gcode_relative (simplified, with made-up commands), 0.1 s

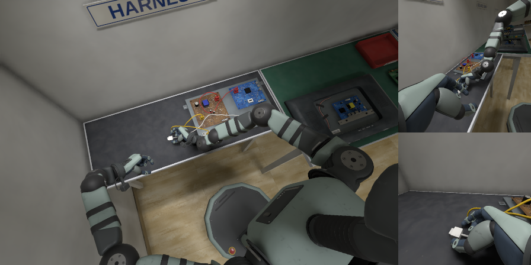R 615 48 8, 39 66 -64, 85 -52 -2, 21, tips 12 16 104, 13 63 105, 5 36 62, -8 34 55. L 514 218 189, -50 -34 -80, -56 83 -1, 12, tips 13 -22 104, 12 -57 105, 5 -37 62, -8 -34 55. Base. Camera 280 179 985, 25 -24 -94, -67 -74 1

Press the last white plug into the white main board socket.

T1 G91 G1 X0.0 Y0.0 Z0.0 A-0.1 B0.3 C0.0 S20.4
T2 G91 G1 X0.0 Y0.0 Z0.0 A0.0 B0.0 C0.0 S12.2
